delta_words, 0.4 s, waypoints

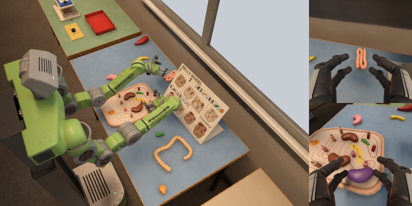R -27 1242 961, -53 65 55, 72 0 69, 79, tips 18 -47 146, 18 48 147, -18 39 147, -18 -40 147. L 49 1175 1195, 61 59 54, 66 1 -75, 56, tips 18 36 147, 18 -36 147, -18 -30 147, -18 30 147. Base. Camera 1316, 0 79 61, 100 0 0

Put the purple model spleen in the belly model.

R left 2 down 5 away 1 ccw 1 close 1t500500500i500499500m500484497r500517498 L right 0 open 1t500500500i500499500m500500500r500500500 B500500500
